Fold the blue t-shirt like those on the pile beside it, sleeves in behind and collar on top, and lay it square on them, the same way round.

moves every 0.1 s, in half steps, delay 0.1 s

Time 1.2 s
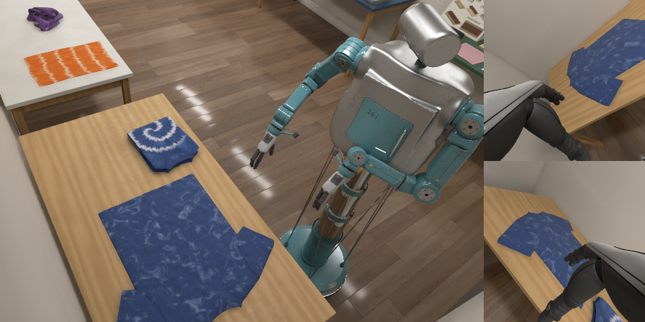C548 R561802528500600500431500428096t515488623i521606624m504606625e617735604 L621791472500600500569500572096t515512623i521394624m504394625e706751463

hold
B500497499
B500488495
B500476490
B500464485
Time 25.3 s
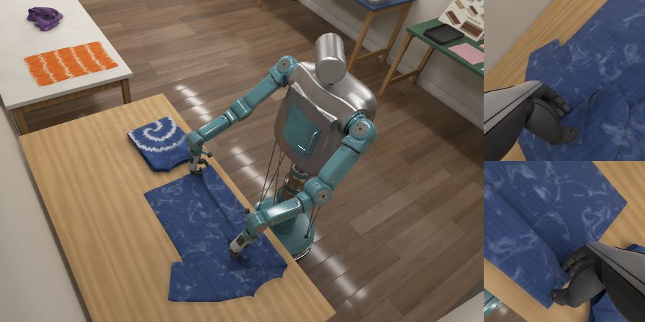C548 R494861558553576537437564456037t515521624i521573625m504573625e535792598 L543860445525595517578469554035t515478625i521428626m504428626e614789479

R485478489t500496500i500504500m500504500 L489476494t500505500i500495500m500495500
R485476489497500503500 L492472495499500503500
R488472490492500514500 L497470497493500509500
R488468492487500522500 L499470498489500515500
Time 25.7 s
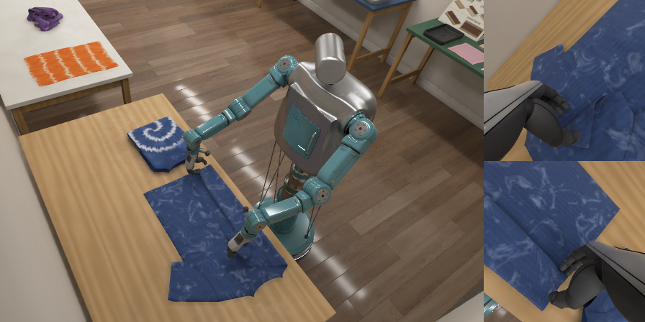C548 R490856555551578535436563455045t515517624i521577625m504577625e533789596 L541855444524596517579471555044t515483625i521423626m504423626e613788477

R493464492483500524500 L502466499487500518500
R492460490483500524500 L501464502489500517500
R491458488483500524500 L501462502489500517500e544518492
R491456486483500524500 L501460502487500518500
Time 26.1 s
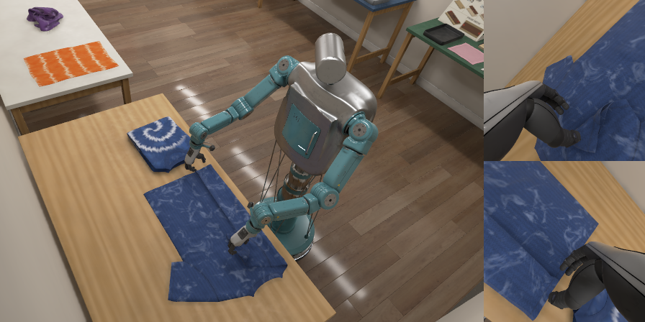C548 R488848553536590526427545449046t514517624i521577625m504577625e536795605 L540848444512599508581486557046t515483625i521423626m504423626e622793477

R491452488483500524500 L503456501487500518500
R494458490484500521500 L503462501490500514500
R498478494 L500478500
R497494499 L498494501499500503500
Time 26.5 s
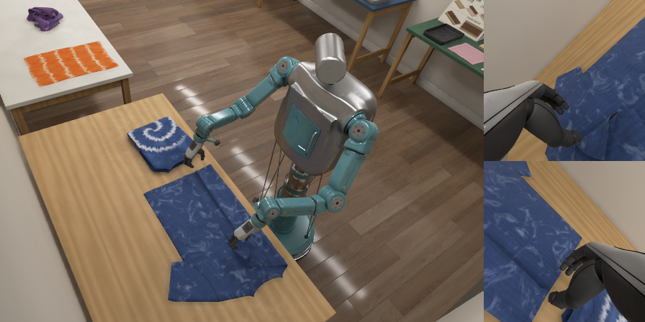C548 R486840550522596515421526445046t514517624i521577625m504577625e539799611 L540839444500600500582500557046t515483625i521423626m504423626e630796475

hold
hold
L530520516
L557540532
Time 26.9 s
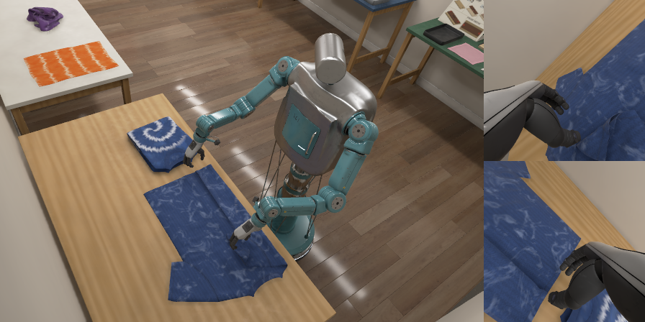C548 R486839550522596515421526445046t514517624i521577625m504577625e539799611 L540839444500600500582500557046t515483625i521423626m504423626e631796475

L568546538
L561544537
L551542532
L544540526
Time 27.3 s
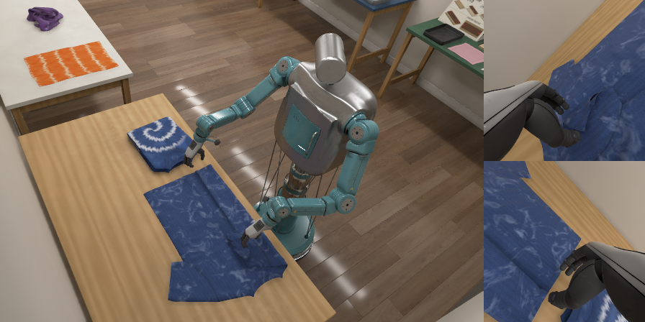C548 R486839550522596515421526445046t514517624i521577625m504577625e539799611 L554849452500600500582500557046t515483625i521423626m504423626e644802479

L535538519
L527538513
L516538509
L511536506
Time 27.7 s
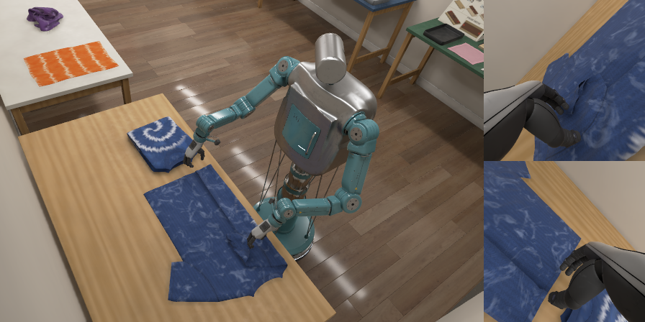C548 R486839550522596515421526445046t514517624i521577625m504577625e539799611 L561857455500600500582500557046t515483625i521423626m504423626e652805482

L508536505
L507534502
L504526500
L502518499
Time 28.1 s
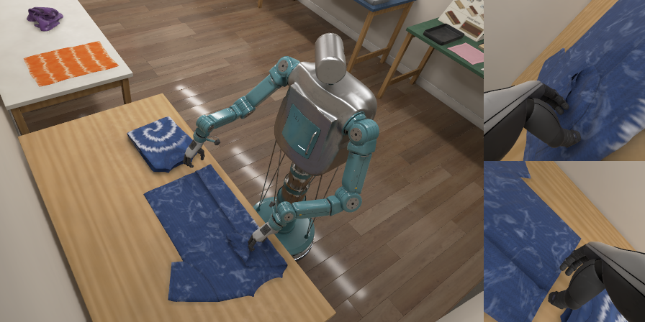C548 R486839550522596515421526445046t514517624i521577625m504577625e539799611 L563864456500600500582500557046t515483625i521423626m504423626e653806485

L494510496
L488506492
L480502486
L474500482
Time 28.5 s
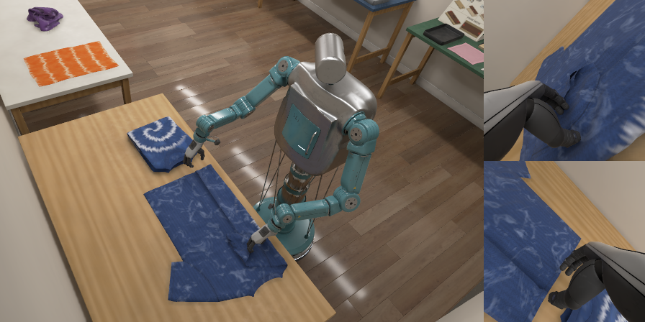C548 R486839550522596515421526445046t514517624i521577625m504577625e539799611 L561867455500600500582500557046t515483625i521423626m504423626e652806485

L471500479
L471500479
L468500478
L465498477
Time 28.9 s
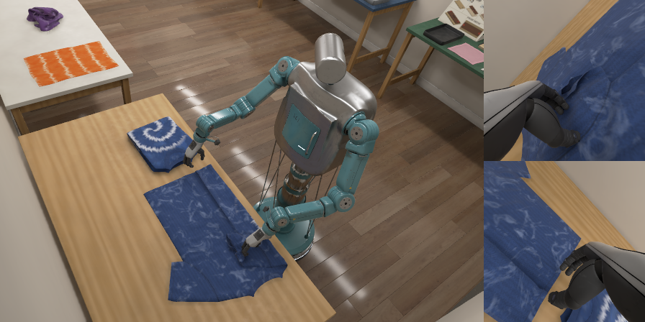C548 R486839550522596515421526445046t514517624i521577625m504577625e539799611 L555867451500600500582500557046t515483625i521423626m504423626e645805483

L465498475
L464500473
L462500474
L462500474
